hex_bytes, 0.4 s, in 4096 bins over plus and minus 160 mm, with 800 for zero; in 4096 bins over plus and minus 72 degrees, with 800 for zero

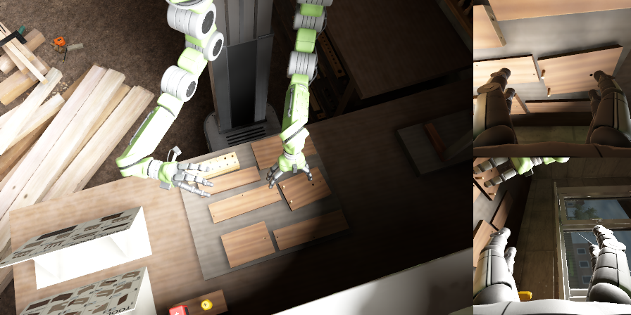R -117 1087 366, 96 0 -26, 0 -100 0, 126, tips 18 -75 146, 18 74 147, -18 74 147, -18 -74 147. L 169 1296 452, 4 97 -24, 98 1 20, 126, tips 18 74 146, 18 -74 147, -18 -74 146, -18 74 146. Base. Camera 2208, -2 92 38, 100 2 0

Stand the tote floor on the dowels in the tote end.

800800800800800800000800800800800800800800800800800800800A4983B7AC77A85C4D1000800800800800800800800800800800800800800800800
